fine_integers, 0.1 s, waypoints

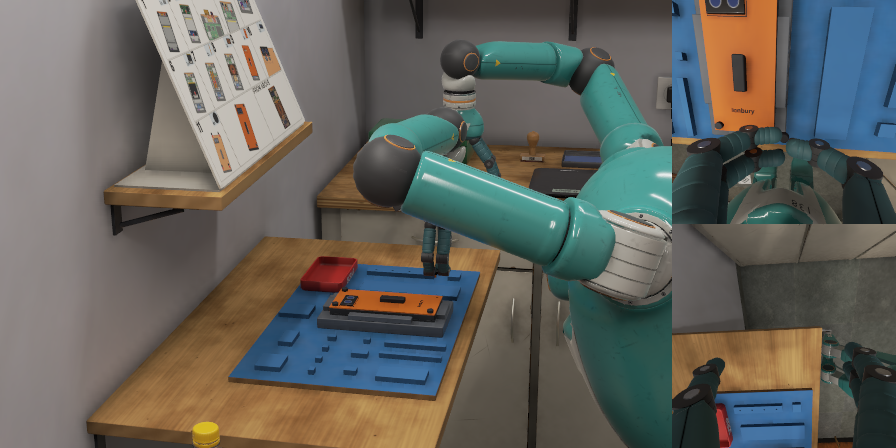R 377 -335 1030, 1 -1 -100, -100 0 -1, 126, tips 0 -75 146, 12 74 147, -12 74 147. L 358 -1 972, 1 6 -100, 0 -100 -6, 2, tips 0 11 129, 12 -10 131, -12 -6 129. Base. Camera 89 1681 1602, 24 -92 -30, -97 -25 -2
37748,-33504,102967,22252,-22155,152,12610,0,-7493,14557,1151,7367,14672,-1152,7367,14672,35832,-72,97242,-30863,28,-127,163,0,1061,12946,1151,-1010,13121,-1151,-613,12898,0,0,0

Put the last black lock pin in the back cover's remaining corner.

37756,-33510,103016,22247,-22152,162,12610,0,-7487,14560,1152,7360,14675,-1151,7360,14675,35298,2083,96342,-30806,23,-44,0,0,783,12706,1151,-580,12901,-1152,-595,12883,-55,9,1
